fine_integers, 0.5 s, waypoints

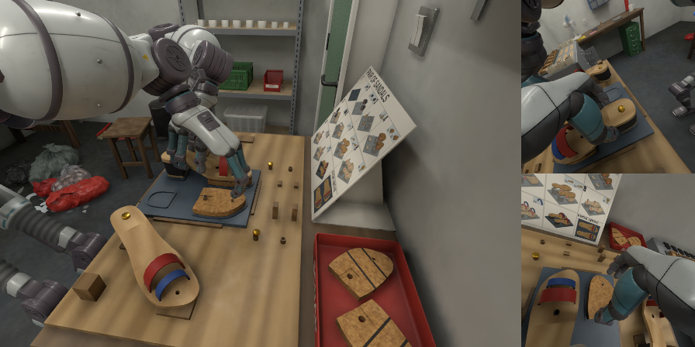R 765 36 105, -9 5 -99, 92 -38 -10, 92, tips 21 2 153, 30 113 155, 5 114 155. L 636 130 91, -17 -2 -99, 0 100 -2, 52, tips 21 -21 153, 29 -93 154, 6 -93 155. Base. Camera 949 -414 463, -15 79 -59, 98 19 0
76494,3615,10488,-25385,-16936,744,9159,2086,156,15328,3025,11331,15481,543,11379,15453,63574,12955,9106,-85,-29700,362,5153,2103,-2095,15316,2900,-9273,15439,589,-9302,15466,0,0,0

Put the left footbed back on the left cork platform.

76478,3615,10502,-25386,-16937,742,9177,2084,122,15333,3026,11308,15483,545,11399,15454,63670,12928,8951,-208,-29650,347,3688,2574,-7082,13622,2894,-6032,14533,658,-7446,14907,-18,-51,2
